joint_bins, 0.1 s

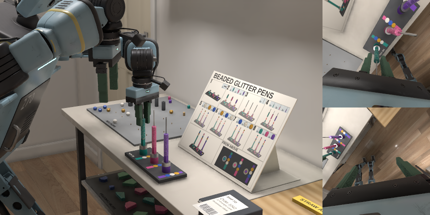R joints 142 57 -86 110 -67 109 -123, 424 -288 1134, 0 0 -100, 0 -100 0, 110. L joints 115 26 -88 107 89 -92 46, 455 70 934, 1 0 -100, -58 -82 0, 25. Torso joints 409. Base. Camera 688 -1443 1454, -11 95 -30, 99 11 0

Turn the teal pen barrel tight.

128 128 128 128 128 128 128 255 129 128 127 128 129 130 170 58 128 128 128 128
